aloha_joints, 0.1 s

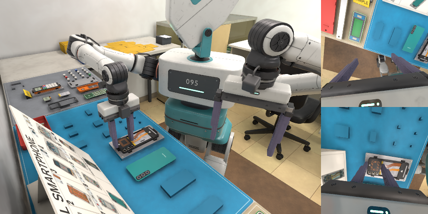R joints 122 42 -106 113 -67 86 4, 394 -165 33, 0 0 -100, -90 44 0, 52. L joints 130 45 -95 100 -58 107 -122, 393 213 171, 0 0 -100, 0 -100 0, 128. Torso joints 209. Base. Camera 840 198 514, -77 -37 -52, -44 90 0
[2.271, 0.783, -1.666, 1.737, -1.004, 1.872, -2.122, 1.00, 2.122, 0.733, -1.855, 1.978, -1.164, 1.506, 0.061, 0.40, 0.209, 0.000, 0.000, 0.000]

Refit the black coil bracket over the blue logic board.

[2.270, 0.784, -1.667, 1.739, -1.005, 1.872, -2.121, 1.00, 2.143, 0.729, -1.870, 1.973, -1.149, 1.502, 0.054, 0.49, 0.209, 0.000, 0.000, 0.000]
